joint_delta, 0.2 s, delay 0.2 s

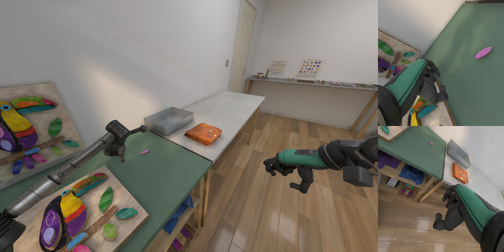R joints 59 92 -47 126 96 -55 -6, 435 -270 949, 0 0 -100, 77 64 0, 23, tips 17 21 107, 16 73 107, 6 43 74, -10 41 66, -21 39 59. L joints 59 42 -42 86 21 -98 65, 607 353 861, -10 9 -99, -68 -73 1, 15, tips 17 -25 106, 17 -69 108, 7 -43 74, -10 -41 66, -22 -39 59. Torso joints 212. Base. Camera 168 3 1288, 87 4 -48, 4 -100 -1

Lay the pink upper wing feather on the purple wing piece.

R500501500500501501500501t500500500i500500500m500500499r500500500l500500500 L595331475243448629499501t500500500i500500500m500500500r500500500l500500500 B500500500
